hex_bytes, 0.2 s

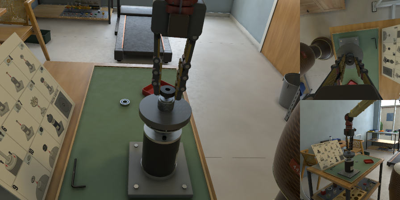R 57 292 471, -1 100 0, -100 -1 3, 32. Base. Camera 568, 4 57 82, 100 -6 0

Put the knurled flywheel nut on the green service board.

8047FD7FD80C7FD25EFF7800800800
